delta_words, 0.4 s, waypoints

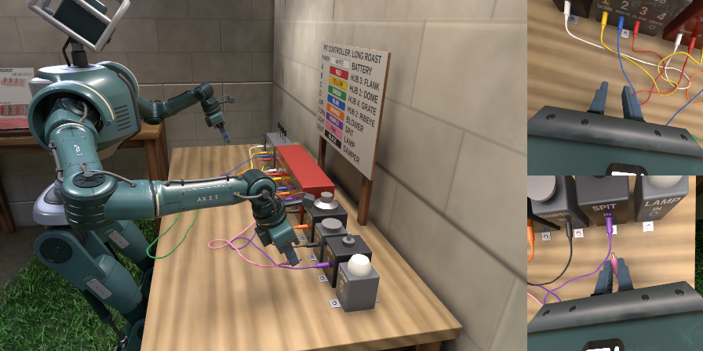R 70 498 676, 38 92 13, 31 0 -95, 10. L -144 448 1406, 41 91 6, 17 -1 -99, 26. Base. Camera 579, 0 40 92, 100 -1 0

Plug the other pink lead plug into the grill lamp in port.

R right 55 down 19 near 65 cw 8 close 10 B500500500
